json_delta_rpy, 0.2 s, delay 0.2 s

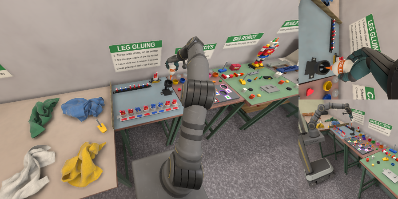R 591 -173 1037, 23 -24 -94, 71 70 -1, 39, tips 13 12 105, 18 64 105, 4 64 105. Base. Head -15 48. Camera 16 138 1443, 64 -17 -74, -26 -97 0

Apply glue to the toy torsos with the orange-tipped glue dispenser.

{"arm": {"position": {"x": -0.3, "y": 0.5, "z": -12.4}, "grip": 0.31}}
